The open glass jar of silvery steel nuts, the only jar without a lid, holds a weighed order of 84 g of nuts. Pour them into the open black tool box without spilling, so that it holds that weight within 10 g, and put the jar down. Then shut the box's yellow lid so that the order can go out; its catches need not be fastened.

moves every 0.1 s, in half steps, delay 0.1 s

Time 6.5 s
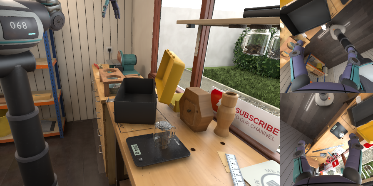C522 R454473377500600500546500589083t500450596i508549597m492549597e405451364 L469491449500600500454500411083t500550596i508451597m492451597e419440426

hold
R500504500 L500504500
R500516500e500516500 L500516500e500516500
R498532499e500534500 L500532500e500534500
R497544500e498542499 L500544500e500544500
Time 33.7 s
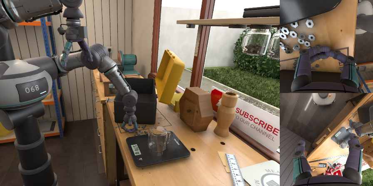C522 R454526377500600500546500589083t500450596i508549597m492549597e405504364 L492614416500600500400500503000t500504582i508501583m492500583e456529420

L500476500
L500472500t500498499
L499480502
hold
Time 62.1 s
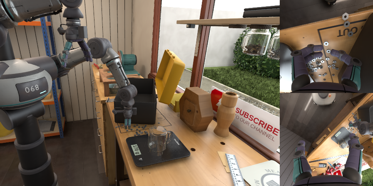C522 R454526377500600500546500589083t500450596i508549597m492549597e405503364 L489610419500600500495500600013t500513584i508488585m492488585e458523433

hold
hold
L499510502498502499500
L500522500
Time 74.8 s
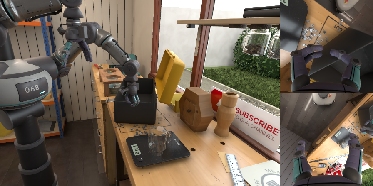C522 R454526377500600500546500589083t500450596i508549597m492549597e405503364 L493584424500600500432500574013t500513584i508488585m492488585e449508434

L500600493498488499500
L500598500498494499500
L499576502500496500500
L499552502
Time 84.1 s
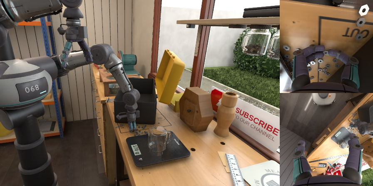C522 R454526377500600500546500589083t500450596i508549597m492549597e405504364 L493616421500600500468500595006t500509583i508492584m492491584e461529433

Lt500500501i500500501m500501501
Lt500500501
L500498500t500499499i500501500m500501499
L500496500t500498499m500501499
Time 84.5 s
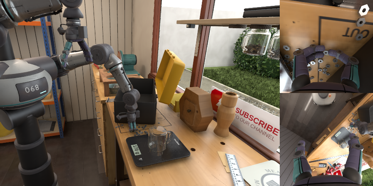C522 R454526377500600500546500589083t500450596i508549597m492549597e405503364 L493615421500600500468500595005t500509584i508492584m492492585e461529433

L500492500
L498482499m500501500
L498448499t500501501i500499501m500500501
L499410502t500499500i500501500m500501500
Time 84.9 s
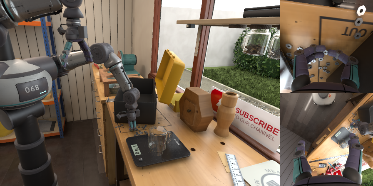C522 R454526377500600500546500589083t500450596i508549597m492549597e405504364 L493613421500600500468500595004t500507583i508493584m492492584e460527433

L499392502
L499392504
L500402524t500499500i500500501
L501418550t500499499i500501500m500502499
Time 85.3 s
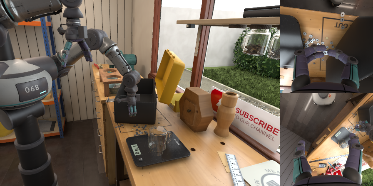C522 R454526377500600500546500589083t500450596i508549597m492549597e405503364 L493592422500600500468500595004t500507584i508494584m492492585e454513436

L503448578t500500501i500500501m500502500
L503482596m500503500
L503518593
L501532564t500499500
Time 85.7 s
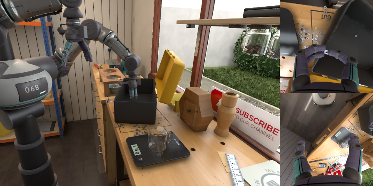C522 R454526377500600500546500589083t500450596i508549597m492549597e405503364 L494580437500600500468500595004t500508585i508494585m492492585e449506448

L500520527t500499499
Lm500502499
hold
Lt500499499
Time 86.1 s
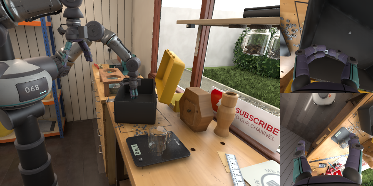C522 R454526377500600500546500589083t500450596i508549597m492549597e405503364 L494585446500600500468500595003t500508585i508494585m492493586e451508453

Lt500503499i500496500m500499499
Lt500505498i500494499m500496498
Lt500505498m500495498
Lt500503500i500497500m500496500
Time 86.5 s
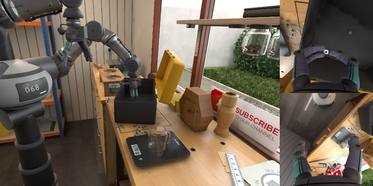C522 R454526377500600500546500589083t500450596i508549597m492549597e405503364 L494585446500600500468500595007t500510584i508491585m492492585e451508453

L499500502t500501501
hold
hold
hold
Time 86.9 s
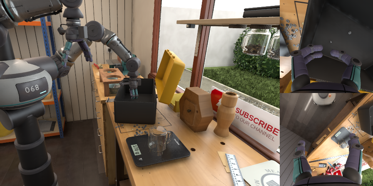C522 R454526377500600500546500589083t500450596i508549597m492549597e405503364 L494585446500600500468500595014t500513584i508488585m492488584e451508453

hold
hold
hold
L501484496500502500500
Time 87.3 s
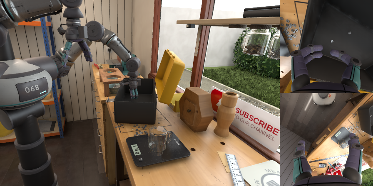C522 R454526377500600500546500589083t500450596i508549597m492549597e405504364 L494585446500600500468500595013t500513584i508488585m492488584e451508453

L504472488500504500500
L508472461500516500500
L514480432500528500500
L520490416500532500500
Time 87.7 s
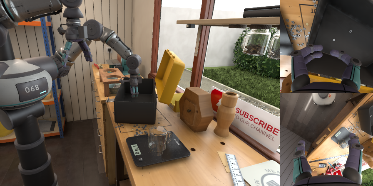C522 R454526377500600500546500589083t500450596i508549597m492549597e405503364 L495580442500600500473500596013t500513584i508488585m492488584e450507451

L520502416500534500500
L516524426500530500500
L514546439498524499500
L510564465498514499500
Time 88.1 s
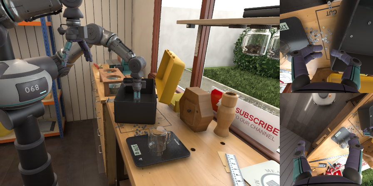C522 R454526377500600500546500589083t500450596i508549597m492549597e405503364 L499581424500600500497499600013t500513584i508488585m492488584e454512442

L504570491500506500500
L500554510
L499530522
L500512527
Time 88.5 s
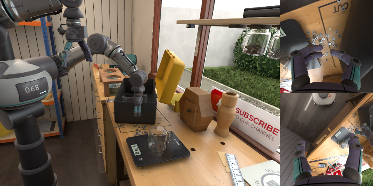C522 R454526377500600500546500589083t500450596i508549597m492549597e405503364 L500595421500600500504500600013t500513584i508488585m492488584e458520438

L500504527
L501502533
L502502536
L502500536
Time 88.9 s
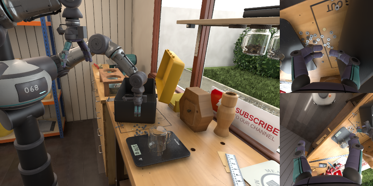C522 R454526376500600500546500589083t500450596i508549597m492549597e404503364 L500596425500600501504499600011t500511584i508488585m492488584e459520441

L501500533t500503501
L500500527t500504501
L501500520
L500500514
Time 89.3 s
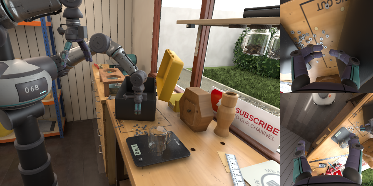C522 R454526377500600500546500589083t500450596i508549597m492549597e405504364 L501597431500600501504499600011t500511584i508488585m492488584e459520444

Lt500504500
hold
hold
hold
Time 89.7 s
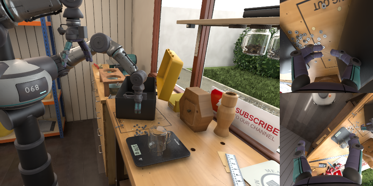C522 R454526377500600500546500589083t500450596i508549597m492549597e405504364 L501597432500600501504499600013t500513584i508488585m492488584e459520445

L497512498500486500500
L491528491500470500500
L484548484498452499500t500499500
L481562482498438499500t500498500
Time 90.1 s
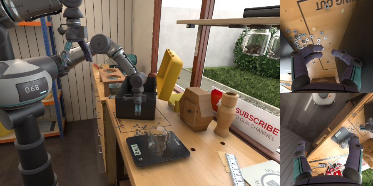C522 R454526377500600500546500589083t500450596i508549597m492549597e405503364 L500600432500600501493499600016t500515584i508488585m492488584e459521444

L483554483500444500500
L488538489500462500500
L495520494500480500500t500499500
hold
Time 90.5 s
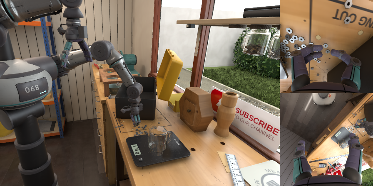C522 R454526377500600500546500589083t500450596i508549597m492549597e405503364 L497611428500600500456500590014t500513584i508488585m492488584e461526438

hold
hold
hold
L498508499500498500500
L498518499
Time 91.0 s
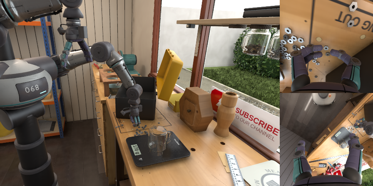C522 R454526377500600500546500589083t500450596i508549597m492549597e405503364 L496612428500600500453500588013t500513584i508488585m492488584e461527437

L498518499500498500500
L500512500
L500506500
hold
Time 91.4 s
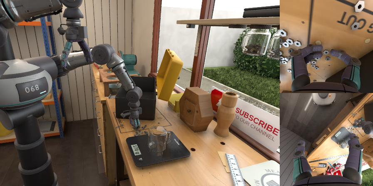C522 R454526377500600500546500589083t500450596i508549597m492549597e405504364 L496615428500600500452500588013t500513584i508488585m492488584e462530437

Lt500499500i500502500m500501500
Lt500495500i500505500m500505500
hold
hold
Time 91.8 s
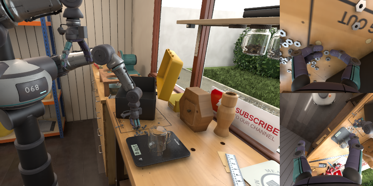C522 R454526377500600500546500589083t500450596i508549597m492549597e405503364 L496616428500600500452500588010t500511584i508490584m492489584e462530437

Lt500500499m500501499
Lt500499499
Lm500502499
Li500501500
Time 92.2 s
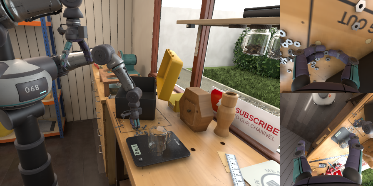C522 R454526377500600500546500589083t500450596i508549597m492549597e405504364 L496616428500600500452500588005t500509583i508493584m492492584e462530437

hold
hold
Lm500502500
L500498500
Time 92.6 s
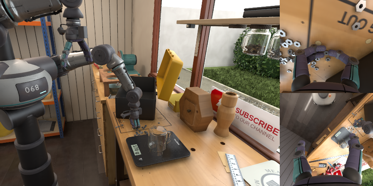C522 R454526377500600500546500589083t500450596i508549597m492549597e405504364 L496616428500600500452500588004t500508583i508494584m492492584e462530437

L500494500
L499490502
L499482502t500498500
L501448506t500500501m500501499
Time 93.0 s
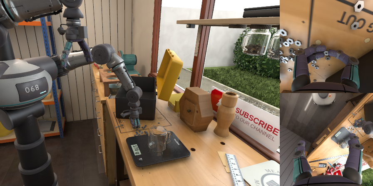C522 R454526377500600500546500589083t500450596i508549597m492549597e405504364 L496615428500600500452500588004t500508583i508494584m492492585e462529437

L499414512t500498499i500501499m500502499
L500398514t500498499i500501500
L502396518
L503404534
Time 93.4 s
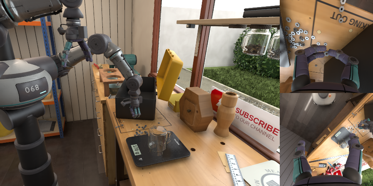C522 R454526377500600500546500589083t500450596i508549597m492549597e405503364 L496599430500600500452500588003t500508584i508495584m492492585e457517440

L502418553t500499500i500499501m500501500
L503448576m500502500
L506478592
L507510591
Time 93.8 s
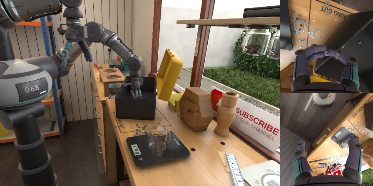C522 R454526377500600500546500589083t500450596i508549597m492549597e405503364 L497582441500600500452500588004t500508584i508494585m492492585e451508449

L506534578500500500500t500498500m500503499
L502544548
L500540517
L500524503t500498499
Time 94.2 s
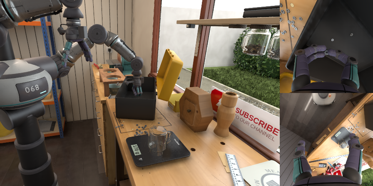C522 R454526377500600500546500589083t500450596i508549597m492549597e405504364 L498587457500600500452500588003t500508585i508494585m492493585e453512458

hold
Lt500498498m500503499
hold
hold
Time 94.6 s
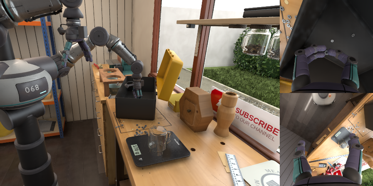C522 R454526377500600500546500589083t500450596i508549597m492549597e405503364 L498590458500600500452500588003t500508585i508494585m492493585e454513458

Lt500498498
Lm500503498
hold
hold
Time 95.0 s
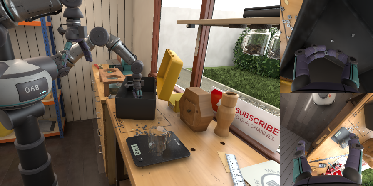C522 R454526377500600500546500589083t500450596i508549597m492549597e405503364 L498590458500600500452500588003t500508584i508494585m492493586e454513458

Lt500497498
hold
hold
hold
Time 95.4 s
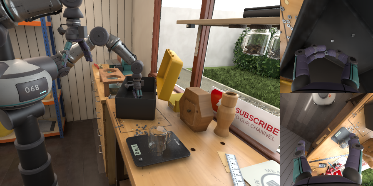C522 R454526377500600500546500589083t500450596i508549597m492549597e405503364 L498590458500600500452500588003t500507584i508494585m492493585e454513458

Lm500504498
hold
L500490500t500501499i500496500m500500498
L500472500500496500500t500504499i500494500m500497498
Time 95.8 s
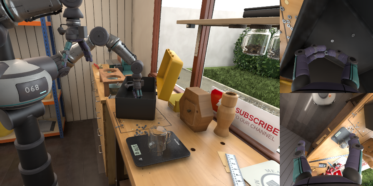C522 R454526377500600500546500589083t500450596i508549597m492549597e405503364 L498590458500600500452500588003t500507584i508494585m492493585e454513458

L507458483500488500500t500504499
L520450455500480500500t500504499m500496499
L534460431500472500500t500502501m500497501
L541480414500468500500
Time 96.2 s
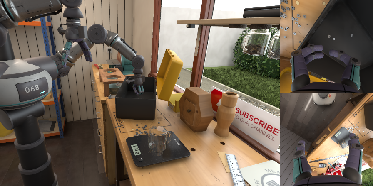C522 R454526377500600500546500589083t500450596i508549597m492549597e405503364 L500582453500600500445500583011t500511583i508489585m492490583e453511455

L541506411500468500500
L538532419500470500500
L527558441500478500500
L515582469498488499500
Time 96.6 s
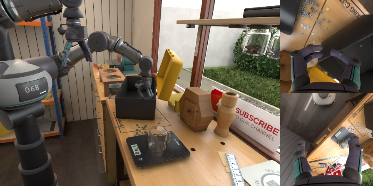C522 R454526377500600500546500589083t500450596i508549597m492549597e405503364 L509583435500600501427499568013t500512584i508488585m492488584e458519441

L505596489498494499500
L501600498500496500500
L499586502
L499564502500498500500
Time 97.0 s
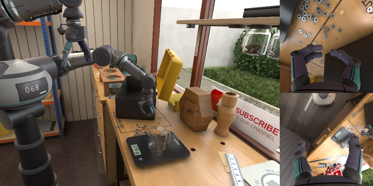C522 R454526377500600500546500589083t500450596i508549597m492549597e405503364 L511603431500600500422500563013t500512584i508488585m492488584e463533438

L499538502
L500514500
hold
hold
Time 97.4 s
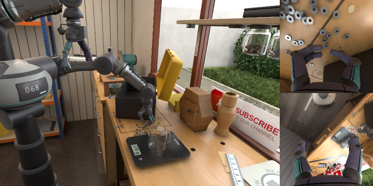C522 R454526377500600500546500589083t500450596i508549597m492549597e405503364 L511612431500600500422500562013t500512584i508488585m492488584e464540438

hold
hold
L499510502500510500500
L500518500500518500500
L502518501
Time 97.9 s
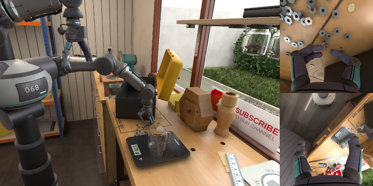C522 R454526377500600500546500589083t500450596i508549597m492549597e405503364 L511613431500600500424500564013t500512584i508488585m492488584e464541438

L500512500500504500500
hold
hold
Lt500498500i500502500m500501500
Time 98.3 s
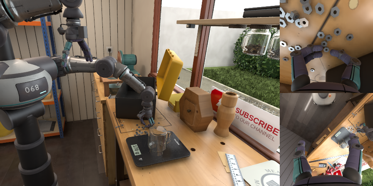C522 R454526377500600500546500589083t500450596i508549597m492549597e405503364 L511616431500600500427500569013t500512584i508488585m492488584e465543438

Lt500495500i500505500m500504500
hold
Lt500499500i500501500m500501500
Lt500499499i500501500m500501500
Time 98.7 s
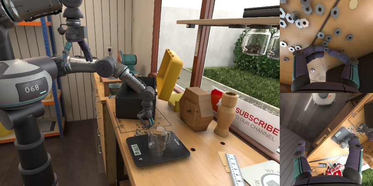C522 R454526377500600500546500589083t500450596i508549597m492549597e405503364 L511616431500600500427500569006t500509584i508491585m492491584e465543438

hold
hold
hold
Lt500499500m500501500
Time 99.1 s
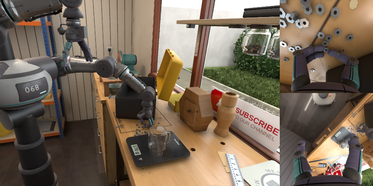C522 R454526377500600500546500589083t500450596i508549597m492549597e405504364 L511616431500600500427500569005t500508583i508492584m492492584e465543438

hold
hold
L499498502i500502500
L499496502
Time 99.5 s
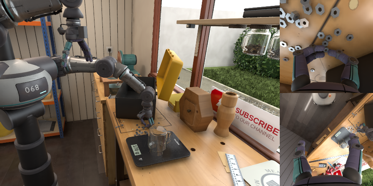C522 R454526377500600500546500589083t500450596i508549597m492549597e405504364 L511616431500600500427500569005t500508583i508492585m492493584e465543438

L500492500t500499499i500502499
L498482499t500498499
L489448502t500500501i500501499
L480412503t500499500i500502500m500501500
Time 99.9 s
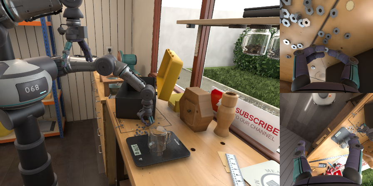C522 R454526377500600500546500589083t500450596i508549597m492549597e405504364 L511614431500600500427500569004t500508583i508492585m492493584e464541438

L475398504i500502499
L473398507
L474404523500500500500t500498499i500502499m500501500
L476420537t500499500i500501500
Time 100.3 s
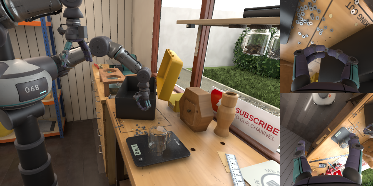C522 R454526377500600500546500589083t500450596i508549597m492549597e405503364 L506590433500600500427500569004t500508584i508493585m492493584e459522440

L484458526
Li500502500
hold
L500500500
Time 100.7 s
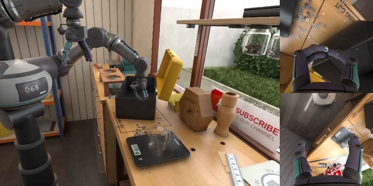C522 R454526377500600500546500589083t500450596i508549597m492549597e405504364 L503583437500600500427500569003t500508584i508492585m492494584e455513443

L497496515
L493492534i500502499
L491492547
L490490552i500503498
